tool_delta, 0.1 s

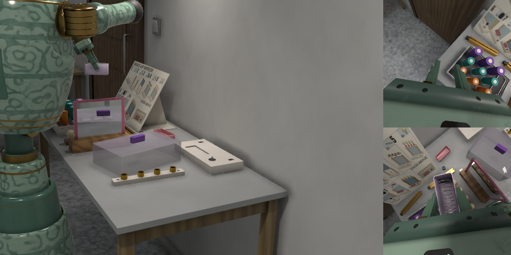R -391 322 1954, 49 87 2, 7 -2 -100, 41. L -713 431 2194, 35 78 52, 84 -1 -54, 34. Base. Camera 634, 1 28 96, 100 -3 0

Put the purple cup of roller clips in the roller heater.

R466462494505499490496 L500500500 B500500500
